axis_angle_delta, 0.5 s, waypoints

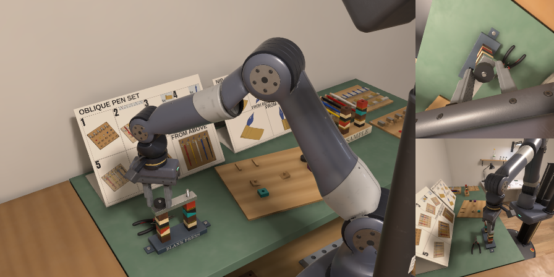R 518 217 141, 0 -1 -100, 77 64 -1, 37. Base. Camera -283 668 876, 68 -52 -52, -63 -78 -4

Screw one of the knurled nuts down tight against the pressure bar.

rotation: 0.00 0.00 1.00 60.7; gripper: 0.0
base: 0.0 0.0 0.0
